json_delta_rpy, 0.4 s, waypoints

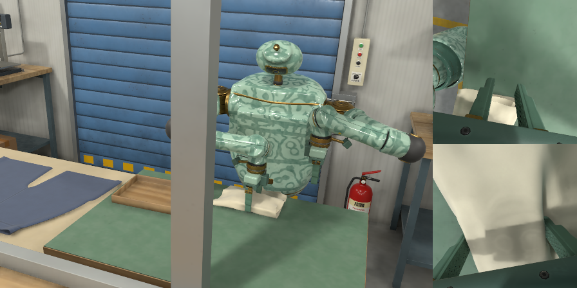R 373 8 18, -1 -1 -100, -100 6 1, 98. L 355 209 143, 0 0 -100, 100 0 0, 30. Base. Camera 1675 327 745, -88 -32 -36, -35 94 4

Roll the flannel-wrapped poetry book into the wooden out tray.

{"right": {"position": {"x": 1.6, "y": -0.1, "z": 16.0}, "rotation": {"roll": -0.1, "pitch": 0.0, "yaw": 0.0}, "grip": 0.80}, "left": {"position": {"x": 0.3, "y": 0.0, "z": 0.0}}}
